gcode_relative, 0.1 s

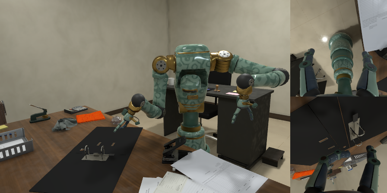R 269 -376 861, 7 -54 -84, 89 -33 30, 31, tips 0 13 81, 0 55 94. L 314 181 913, 0 0 -100, 34 -94 0, 83, tips 0 50 96, 0 -49 97. Camera 1182 -169 1241, -97 -8 -23, -7 100 -6

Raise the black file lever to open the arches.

T1 G91 G1 X14.0 Y-9.9 Z-8.2 A3.9 B-0.6 C4.3 S31.2
